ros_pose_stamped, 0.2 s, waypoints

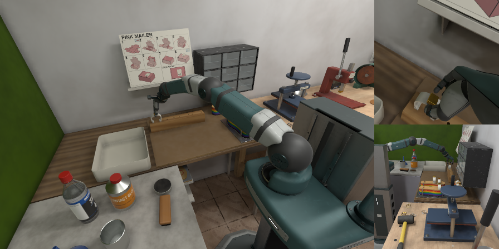R 416 -721 1037, 29 2 -96, 5 -100 0, 19, tips 15 23 124, 15 71 125, 7 43 74. Base. Camera 421 315 1581, -17 -83 -54, -97 24 -6
pose: {position: {x: 0.4155, y: -0.7211, z: 1.0370}, orientation: {x: -0.989, y: -0.024, z: -0.148, w: 0.005}}
gripper: {position: 0.0194}
thumb: {thumb_x: 0.0152, thumb_y: 0.0226, thumb_z: 0.1240}
index: {index_x: 0.0152, index_y: 0.0707, index_z: 0.1249}
middle: {middle_x: 0.0067, middle_y: 0.0434, middle_z: 0.0737}
base: {forward: 0.0000, left: 0.0000, turn_left: 0.000}

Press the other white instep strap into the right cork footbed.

pose: {position: {x: 0.4152, y: -0.7210, z: 1.0376}, orientation: {x: -0.988, y: -0.025, z: -0.149, w: 0.005}}
gripper: {position: 0.0119}
thumb: {thumb_x: 0.0152, thumb_y: 0.0256, thumb_z: 0.1240}
index: {index_x: 0.0152, index_y: 0.0687, index_z: 0.1249}
middle: {middle_x: 0.0066, middle_y: 0.0433, middle_z: 0.0737}
